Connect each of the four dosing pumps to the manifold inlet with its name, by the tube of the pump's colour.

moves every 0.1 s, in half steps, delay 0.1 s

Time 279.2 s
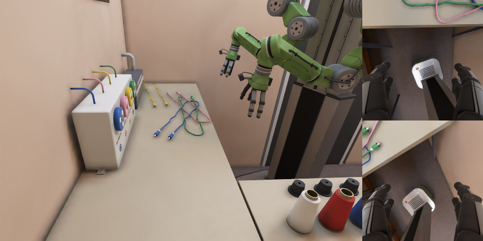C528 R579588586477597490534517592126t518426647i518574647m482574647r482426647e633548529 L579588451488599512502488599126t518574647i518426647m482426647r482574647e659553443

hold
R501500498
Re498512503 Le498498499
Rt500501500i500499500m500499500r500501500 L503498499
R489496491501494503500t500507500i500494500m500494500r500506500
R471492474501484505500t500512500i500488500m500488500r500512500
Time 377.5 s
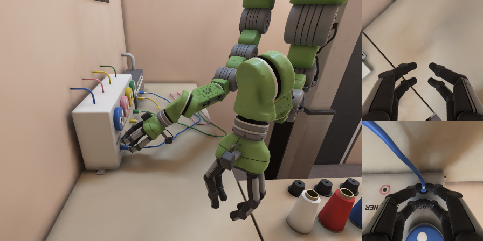C528 R457602396419558495507500400004t519492645i518512646m482505645r482494645e554562462 L529585318485597479421501562024t518520646i518480647m482480647r482520646e580558388

R502494504t500487501i500510501r500486502
R505488503t500492501i500509501
R514472504500500493500t500498501i500504501
R525460510500502488500t500501500i500500501
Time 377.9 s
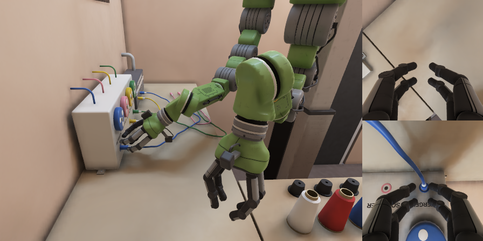C528 R458601397419559495506500400026t519479646i518521646m482519646r482481646e554562462 L528585318485597479421501562024t518520646i518480647m482480647r482520646e580558388

R536458534501512487500i500499500
R547470562501522487500
R550480582500528488500
R544490592500532493500
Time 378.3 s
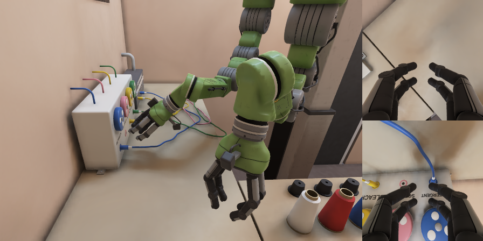C528 R466594406425566503496500400024t519480646i518520647m482520646r482480646e557562465 L529585318485597479421501562024t518520646i518480647m482480647r482520646e580558387

R535494599500532496500
R529498602499532497500
R522498605501532498500
R517498607502530501500
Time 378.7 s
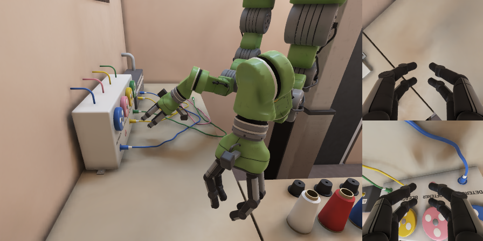C528 R473593427430569518474499403024t519480646i518520647m482520646r482480646e563567474 L528585318485597479421501562024t518520646i518480647m482480647r482520646e580558387

R512498606502530501500
R512500606503530502500
R512498606502530504500
R512498606502528504500
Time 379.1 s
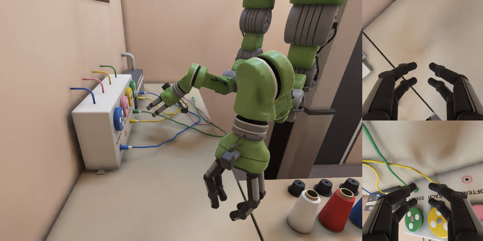C528 R476593450434568533454500411024t519480646i518520647m482520646r482480646e566570483 L529585318485597479421501562024t518520646i518480647m482480647r482520646e580558387

R512498606502528504500
R512498606503530502500
R512498606502530501500
R512498606502528501500
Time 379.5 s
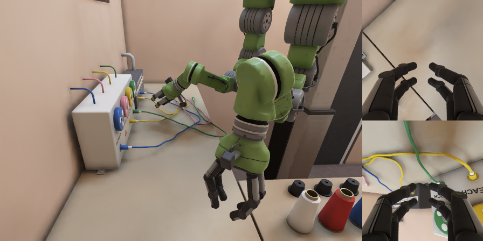C528 R478592470440566545439500421024t519480646i518520647m482520646r482480646e570573491 L529585318485597479421501562024t518520646i518480647m482480647r482520646e580558387

R513500605503528502500
R513498605503528502500
R512498604502528504500
R512500604503528502500
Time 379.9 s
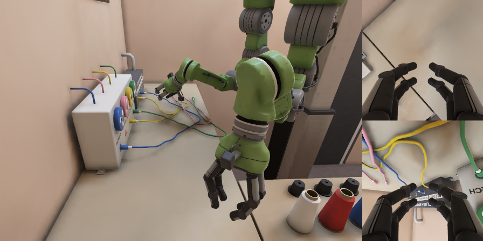C528 R481592495452565559423500436024t519480646i518520647m482520646r482480646e573574498 L529585318485597479421501562024t518520646i518480647m482480647r482520646e580558387

R513504605503526502500
R516508604505524503500
R518514605505520503500
R517516602505516503500
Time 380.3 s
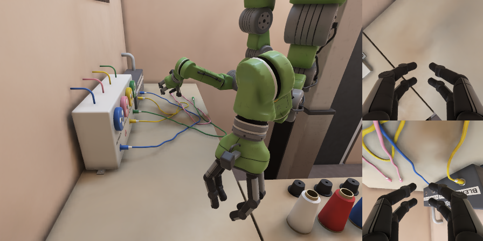C528 R484593515461563567413500450024t519480646i518520647m482520646r482480646e576575503 L528585318485597479421501562024t518520646i518480647m482480647r482520646e579558387

R518520601505514503500
R519524599505514503500
R519526599506512501500
R518524593506510501500
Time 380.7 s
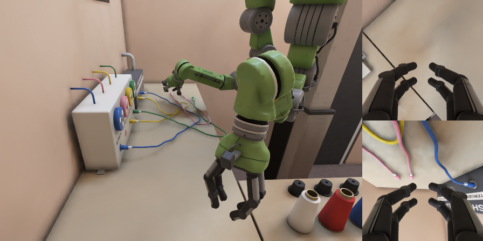C528 R488598540469560574408500462024t519480646i518520647m482520646r482480646e581577507 L529585318485597479421501562024t518520646i518480647m482480647r482520646e579558387

R516520576505508503500
R514516556505506503500
R507508532
hold
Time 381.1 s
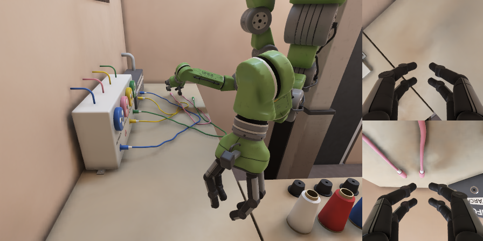C528 R491602555473557578406500467024t519480646i518520647m482520646r482480646e584578509 L529585318485597479421501562024t518520646i518480647m482480647r482520646e579558387

hold
hold
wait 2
R500500500
hold
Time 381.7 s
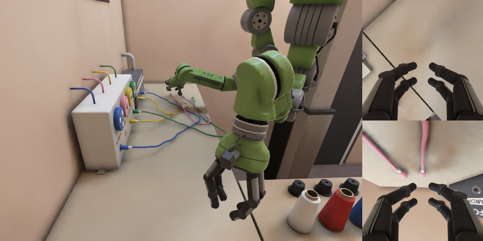C528 R491602555473556578406500467024t519480646i518520647m482520646r482480646e584579509 L529585318485597479421501562024t518520646i518480647m482480647r482520646e579558387

hold
hold
R500514507t500501500i500499500m500499500r500501500
R497530512498502499500t500505498i500491497m500492497r500509497
R496538514498504499500t500501500i500498500m500499500r500502500
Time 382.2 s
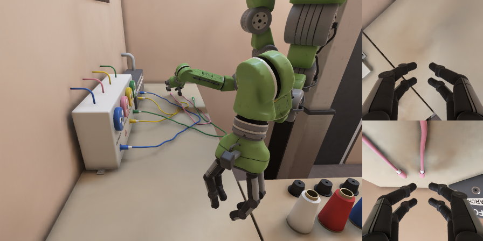C528 R491603555473557578406500467024t519480646i518520647m482520646r482480646e584579509 L529585318485597479421501562024t518520646i518480647m482480647r482520646e579558387

R497536510t500503499i500495499m500496499r500505499
R500532504t500510497i500486495m500486495r500514495
R501524503t500499500i500499500m500500501r500501500
R503512502t500507498i500489496m500490497r500510496
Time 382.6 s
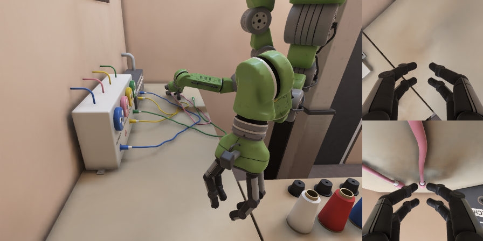C528 R490611557474557578405500469011t519485645i518513645m482514645r482487645e583580509 L528585318485597479421501562024t518520646i518480647m482480647r482520646e579558387

Rt500495503i500508504m500507504r500492504
R502500501t500496503i500507503r500493503
Ri500509503
Rt500496502i500504501
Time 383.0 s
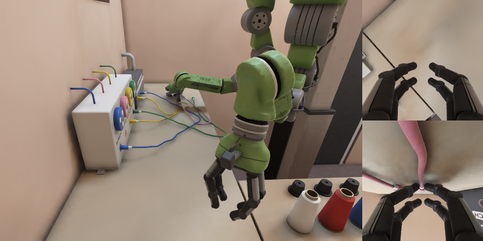C528 R490613557474557578405500469011t519486646i518513646m482513646r482488646e583580509 L529585318485597479421501562024t518520646i518480647m482480647r482520646e579558387

Rt500496501i500503501
Rm500501500
Rt500503500i500497500m500496500r500503500
R501502505t500506500i500495500m500494500r500505500
R502502508r500505500
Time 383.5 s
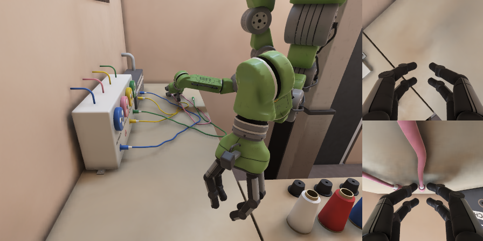C528 R490613557474557578405500468017t518483647i518516647m482516647r482484647e583580509 L529585318485597479421501562024t518520646i518480647m482480647r482520646e579558387

R501504505t500506500i500495500m500494500r500505500
R502504504t500506500i500495500m500494500r500505500
Rt500504500i500495500m500494500r500505500
Rt500501499i500499500r500505500
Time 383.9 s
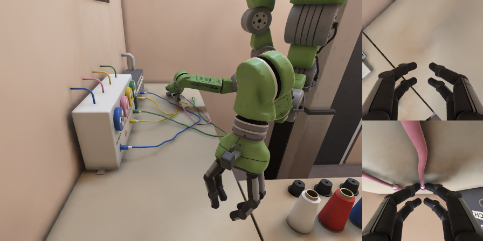C528 R490613558474557578405500468006t518490648i518512647m482508647r482490647e583580509 L529585318485597479421501562024t518520646i518480647m482480647r482520646e579558387

R502506504t500508496i500491496m500492496r500507496
Rt500516492i500479490m500481489r500519490
Rt500524488i500469482m500471481r500528482
Rt500524487i500467481m500470480r500529481
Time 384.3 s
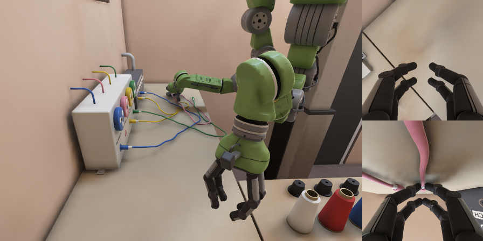C528 R490613558474557578405500468005t518491647i518511647m482505647r482493646e583580509 L529585318485597479421501562024t518520646i518480647m482480647r482520646e579558387

R503504502
R503502502
R503494502m500471481
R503484502
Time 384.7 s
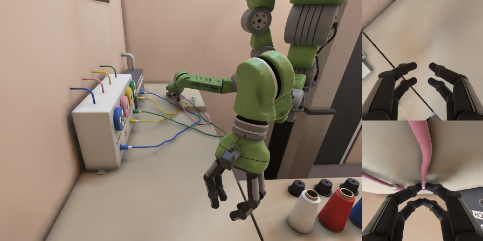C528 R489613558474557578405500468002t518493646i518511647m482504646r482494645e583580509 L529585318485597479421501562024t518520646i518480647m482480647r482520646e579558387

R502470504t500519490i500471485m500475485r500524486
R503464502t500513494i500480491m500484491r500516492
R502460501t500511495i500483493m500487493r500512494
R500460500
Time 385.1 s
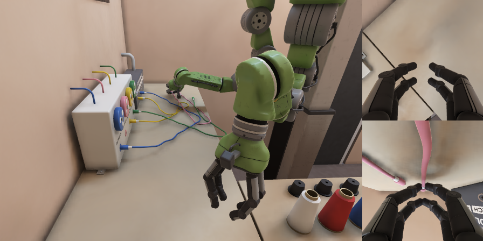C528 R490608558474557578405500468003t518493647i518511647m482504646r482494645e583579509 L528585318485597479421501562024t518520646i518480647m482480647r482520646e579558387

R502476501r500513494
hold
hold
hold
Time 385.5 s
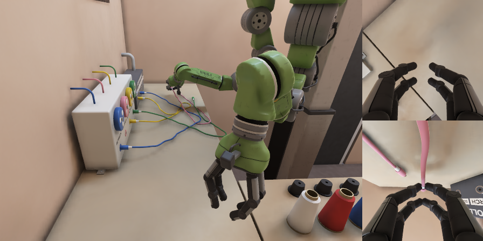C528 R490602558474557578405500468003t518492647i518512647m482504646r482493646e582578509 L529585318485597479421501562024t518520646i518480647m482480647r482520646e579558387

R502496501
R501476494500498500500
R499456481500496500500
R494458450500488500500
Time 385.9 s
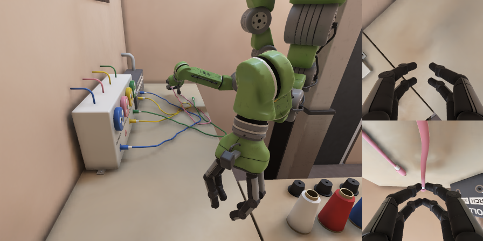C528 R490600557474557578405500468003t518492647i518512647m482504646r482493646e582578509 L528585318485597479421501562024t518520646i518480647m482480647r482520646e579558387

R492472419499480502500
R491486400499474502500t500512494i500481492m500485492r500515493
R488496396498474499500t501515493i500478490m500482490r500518491
R487500395498474499500t501517491i500475487m500479488r500521489
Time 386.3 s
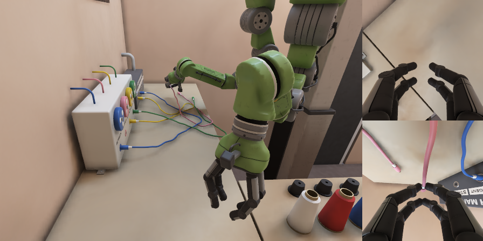C528 R488594542463557573410500456003t518492647i518512647m482504646r482493646e584577508 L529585318485597479421501562024t518520646i518480647m482480647r482520646e579558387

R488502396500474500500t500519490i500472485m500476486r500524487
R489502395500472500500t500521488i500470483m500473483r500526484
R488500394498472499500t500523487i500467481m500471481r500529482
R487500395498472499500i500467480
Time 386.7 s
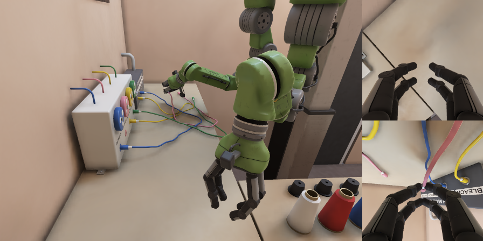C528 R484594519450557565421500439002t518493647i518511647m482504646r482494645e585577507 L528585318485597479421501562024t518520646i518480647m482480647r482520646e579558387

R488500396498474499500
R488500396497474501500
R488500396499472502500
R488500396500472500500
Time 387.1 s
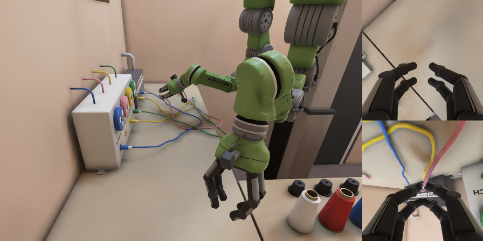C528 R482594498440558556432500427002t518493647i518511647m482504646r482494645e581577504 L529585318485597479421501562024t518520646i518480647m482480647r482520646e579558387

R488500396498472499500
R488500396498472499500
R488500396498472499500
R487500398498474499500
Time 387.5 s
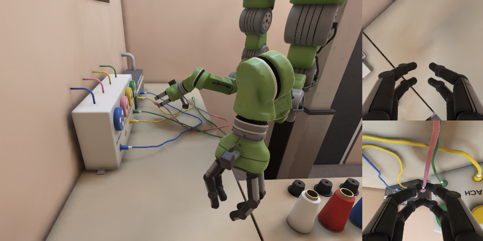C528 R478594475430558542448500414002t518493647i518511647m482504646r482494645e577576498 L529585318485597479421501562024t518520646i518480647m482480647r482520646e579558387

R489498399498474499500
R489498399500472500500
R487500398499472502500
R487502398497472501500
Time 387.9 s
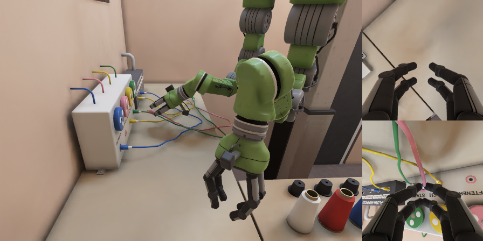C528 R475594449423558526468501405002t518493647i518511647m482504646r482494645e572574490 L528585318485597479421501562024t518520646i518480647m482480647r482520646e580558387

R483504402498470499500
R474516418498468499500
R466530439498466499500
R465536468497470501500
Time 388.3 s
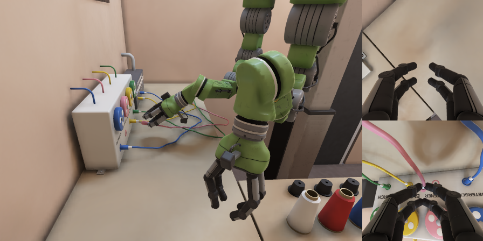C528 R471595429419558511486501401002t518493647i518511647m482504646r482494645e568572482 L529585318485597479421501562024t518520646i518480647m482480647r482520646e580558387

R470532492499478502500
R482520503499488502500
Rt500520489i500470483m500474484r500525485
R501500503498498499500t500514493i500479490m500483491r500517492
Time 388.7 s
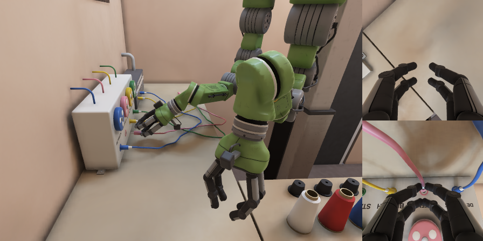C528 R464603422419558496505500400002t518493647i518511647m482504646r482494645e566573483 L528585318485597479421501562024t518520646i518480647m482480647r482520646e580558387

Rt500511495i500483493m500487493r500513494
hold
hold
Rm500486493
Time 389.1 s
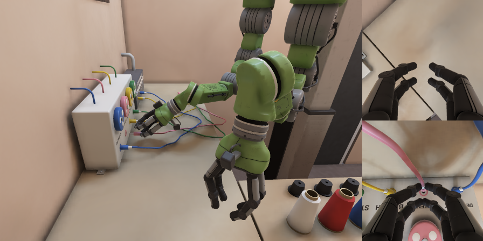C528 R464603422419558495506500400003t518492647i518511647m482505646r482494646e566573483 L529585318485597479421501562024t518520646i518480647m482480647r482520646e580558387

R502498504
R502498504
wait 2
R495496501
R489492498500502500500
R488492497
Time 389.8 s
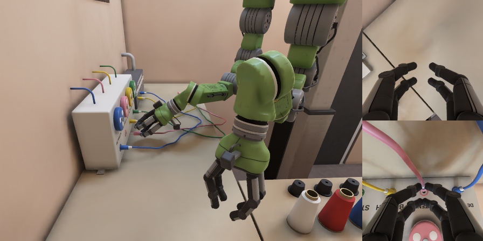C528 R463603422419558495506500400003t518492647i518511647m482505646r482494646e566573483 L529585318485597479421501562024t518520646i518480647m482480647r482520646e580558387

R487494499
R486496501
R484496500
R484498500
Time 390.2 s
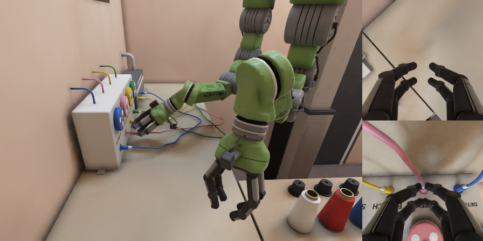C528 R461602421419558496505500400003t518492647i518511647m482505646r482494646e563572481 L528585318485597479421501562024t518520646i518480647m482480647r482520646e580558387

R484498500
R487498502t500513494i500481492m500484492r500515493
Rt500515493i500478490m500481490r500518491
Rt500517491i500475487m500478487r500521488
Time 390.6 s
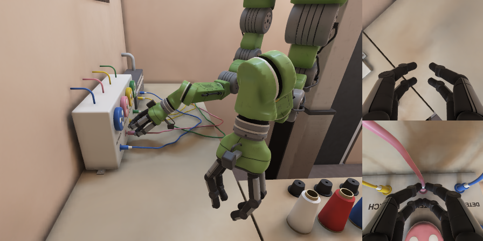C528 R458602421419559495506500400003t519492647i518511647m482505646r482494646e561571480 L529585318485597479421501562024t518520646i518480647m482480647r482520646e580558387

Rt500519489i500472485m500476485r500524486
R491498504t500522488i500468482m500472482r500528483
R490498506t500523487i500467481m500471481r500529482
R486498508
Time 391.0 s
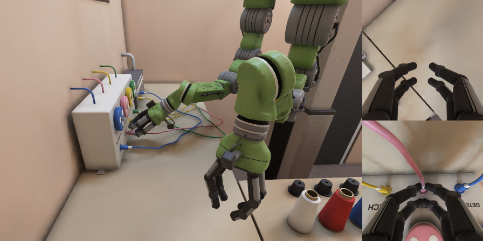C528 R458602421419559495506500400002t519493646i518511647m482504646r482494646e561571480 L529585318485597479421501562024t518520646i518480647m482480647r482520646e580558387

R483498506
R477494503
R471494506
R465496508
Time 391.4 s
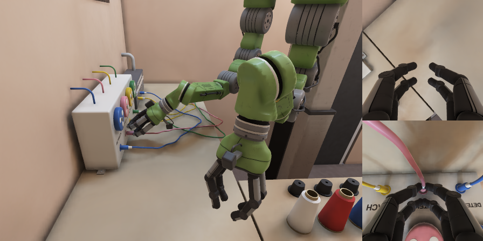C528 R457602421420559495506500400002t519493646i518511647m482504646r482494645e560570479 L529585318485597479421501562024t518520646i518480647m482480647r482520646e580558387

R461500507
R459502506
R463504504
R466500503
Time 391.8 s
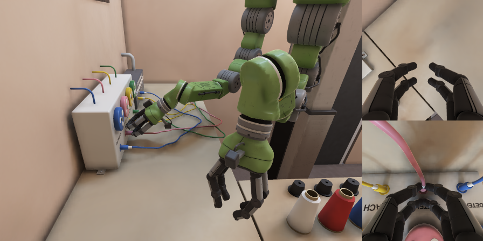C528 R455602421420560494507500400002t519493646i518512646m482504646r482494645e559569479 L530585318484597479421501562024t518520646i518480647m482480647r482520646e580558387

R467500504
R471498506
R480498507
R493498508
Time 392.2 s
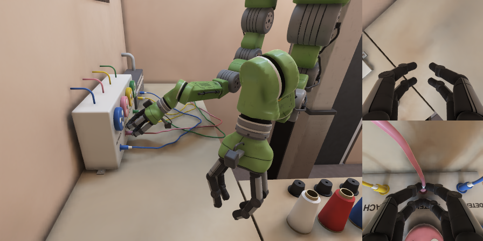C528 R455602421420560494507500400002t520493646i518512646m482504646r482494645e559569479 L530585318485597479421501562024t518520646i518480647m482480647r482520646e579558387

R502500508
R508500507
R508498507
R506498506
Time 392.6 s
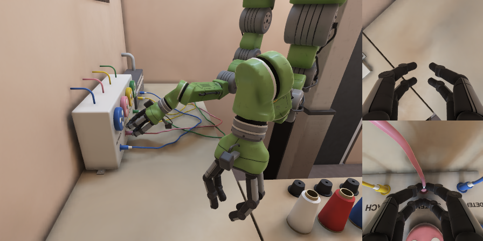C528 R456602421419559495506499400002t519494646i518513647m482504646r482494645e560570480 L528585318485597479421501562024t518520646i518480647m482480647r482520646e579558387

hold
hold
R501500505t500520488r500528482
R499500506t500512492i500474486m500481488r500519488
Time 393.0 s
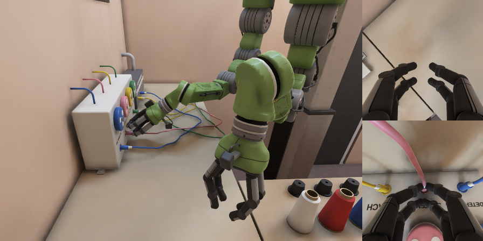C528 R456602421419558495506499400002t518495646i518513647m482504646r482494645e561571480 L528585318485597479421501562024t518520646i518480647m482480647r482520646e580558387

Rt500497498i500492495m500500497r500501497
R501498505t500486501i500505499m500514501r500487501
R502494504t500486502i500508500m500515502r500486502
R506488506t500488502i500509500m500513502
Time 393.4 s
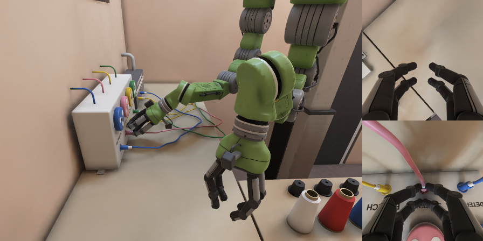C528 R456602421419558495506499400004t518492645i518512646m482506645r482493644e561570480 L529585318485597479421501562024t518520646i518480647m482480647r482520646e580558387

R515472506501500494500t500495501
R524458514502504489500t500499500i500502500
R529458542501512491500t500501500
R529470574500522493500i500499501
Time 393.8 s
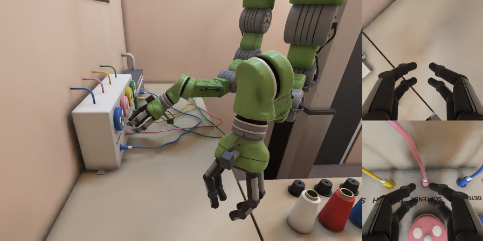C528 R458597423421561497504500400026t518479647i518521646m482520647r482480647e561569480 L528585318485597479421501562024t518520646i518480647m482480647r482520646e580558387

R526482598499528497500i500499500
R526488607500532500500i500499500
R526494610502534501500
R530496608502536501500
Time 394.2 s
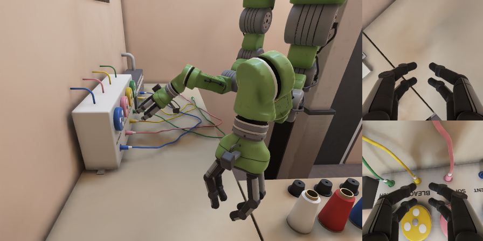C528 R464592442423564510486499401024t518480647i518520647m482520647r482480647e567571487 L529585318485597479421501562024t518520646i518480647m482480647r482520646e580558387

R536498606501536503500
R539500604502536504500
R545502602502538504500
R550504601502540504500
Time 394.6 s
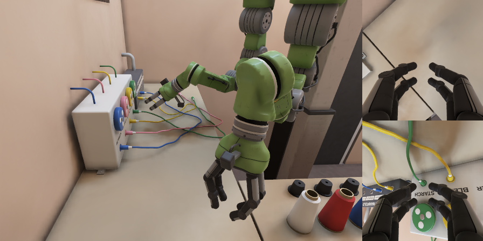C528 R471592465427562529462500407024t518480647i518520647m482520647r482480647e573573495 L529585318485597479421501562024t518520646i518480647m482480647r482520646e580558387

R553506600502540504500e530512529
R552506597503540502500e529510526
R552506597503540502500e527506525
R551506599503540502500e525502524
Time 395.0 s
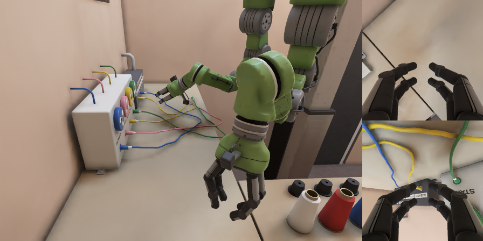C528 R482593486437560549438500421024t518480647i518520647m482520647r482480647e580575502 L529585318485597479421501562024t518520646i518480647m482480647r482520646e579558387

R554510598503540502500e528504523
R558510596503540502500
R564512593503540502500
R567514587503540502500
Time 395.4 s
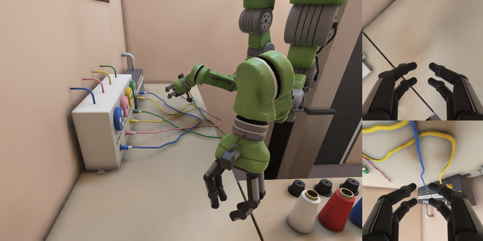C528 R494595507453558566419500442024t518480647i518520647m482520647r482480647e586576507 L529585318485597479421501562024t518520646i518480647m482480647r482520646e579558387

R572518583502538501500
R575520578502538501500
R576520576502536501500
R574520573503536499500
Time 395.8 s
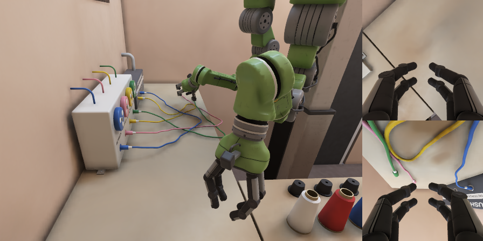C528 R510598524472557577406500466024t518480647i518520647m482520647r482480647e594575512 L529585318485597479421501562024t518520646i518480647m482480647r482520646e579558387

R563518559501530498500
R548512544500522500500
R527506525500512500500
hold
